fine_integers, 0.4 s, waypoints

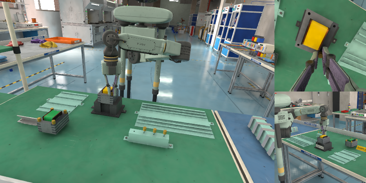R 639 -49 129, 2 2 -100, -42 91 1, 10. Base. Camera 1325 186 466, -90 -14 -42, -18 98 6
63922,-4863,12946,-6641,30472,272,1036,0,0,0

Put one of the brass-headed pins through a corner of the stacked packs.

63921,-4874,12915,-6641,30478,269,2154,-62,-9,-2
